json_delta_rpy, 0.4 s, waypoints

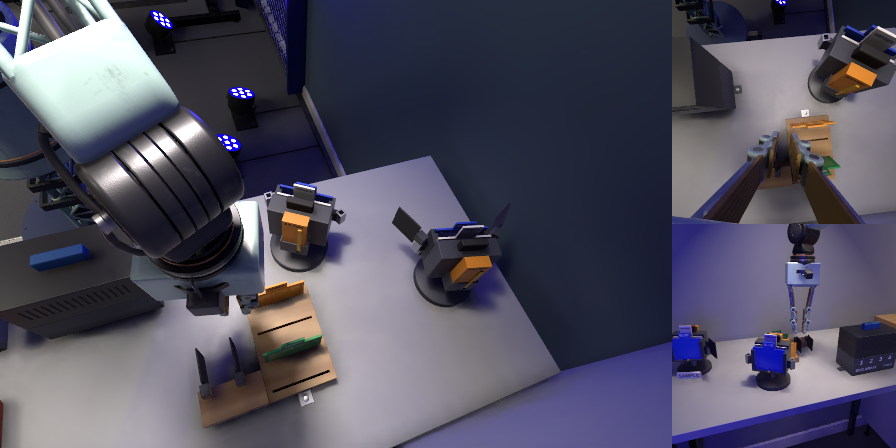R 459 -769 138, 3 6 -100, 97 -24 1, 22. Camera 491 -982 714, 25 44 -86, 94 -34 10

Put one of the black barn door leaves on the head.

{"arm": {"position": {"x": -61.1, "y": -37.4, "z": -21.9}, "rotation": {"roll": -26.6, "pitch": 6.7, "yaw": 9.0}}}
